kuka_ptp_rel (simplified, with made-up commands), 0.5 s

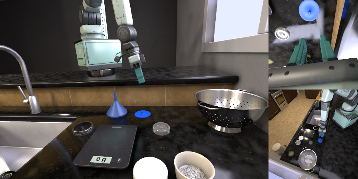R joints 4 57 9 121 -28 -8 -22, 413 34 186, 16 19 -97, -76 64 0, 34. Camera 909 -370 315, -78 56 -27, 60 80 -6

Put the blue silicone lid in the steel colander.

PTP_REL {A1 10.80, A2 13.44, A3 4.24, A4 -8.68, A5 -16.76, A6 -0.80, A7 -11.10}
